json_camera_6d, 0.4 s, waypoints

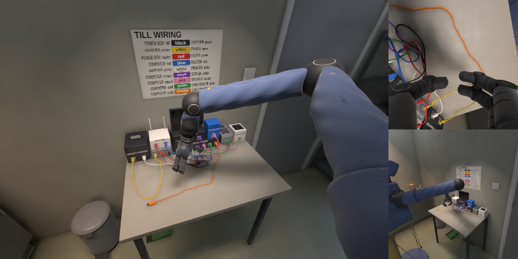R -64 188 800, -17 80 57, -28 51 -81, 20, tips 0 -22 158, 15 20 160, -15 20 160. Base. Head -17 32. Camera 1502, 0 -84 -54
{"arm": {"position": [-0.064, 0.188, 0.800], "rotation": [0.946, 0.296, -0.135, -0.277, 0.515, -0.811], "gripper": 0.020, "thumb": [0.000, -0.022, 0.158], "index": [0.015, 0.020, 0.160], "middle": [-0.015, 0.020, 0.160]}, "base": [0.000, 0.000, 0.000], "head": [-0.296, 0.561]}

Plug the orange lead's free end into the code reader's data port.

{"arm": {"position": [-0.169, 0.261, 0.713], "rotation": [0.957, 0.063, 0.282, 0.212, 0.512, -0.833], "gripper": 0.020, "thumb": [0.000, -0.021, 0.158], "index": [0.015, 0.020, 0.160], "middle": [-0.015, 0.020, 0.160]}, "base": [0.000, 0.000, 0.000], "head": [-0.296, 0.561]}
